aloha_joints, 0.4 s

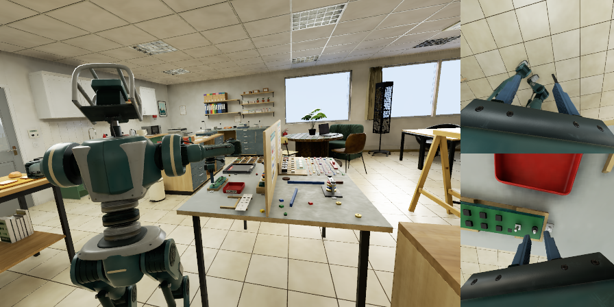R joints 84 60 -93 89 -93 82 -61, 491 -366 69, 0 0 -100, -100 0 0, 26. L joints 76 55 -81 136 -97 94 -59, 310 181 106, 1 1 -100, 65 -76 0, 66. Torso joints 413. Base. Camera -830 -353 492, 98 -11 -19, -12 -99 -7
[1.334, 0.958, -1.418, 2.376, -1.701, 1.646, -1.030, 0.60, 1.467, 1.054, -1.617, 1.546, -1.624, 1.433, -1.072, 0.24, 0.413, 0.000, 0.000, 0.000]

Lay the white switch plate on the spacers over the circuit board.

[1.337, 0.631, -1.482, 2.272, -1.747, 1.657, -1.084, 0.60, 1.580, 1.055, -1.632, 1.760, -1.581, 1.516, -0.896, 0.24, 0.414, 0.000, 0.000, 0.000]
